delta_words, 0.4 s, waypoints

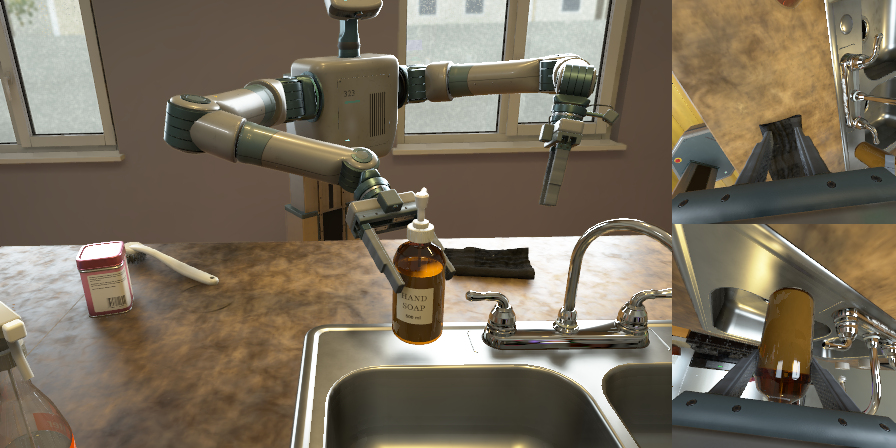R 129 397 763, 37 47 -80, 91 0 42, 85. L 450 386 1088, -23 93 -30, -17 -34 -92, 40. Camera 1541, -1 37 93, 100 3 0

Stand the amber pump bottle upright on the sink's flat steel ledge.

R left 1 down 14 away 1 tipaway 0 close 6 L away 1
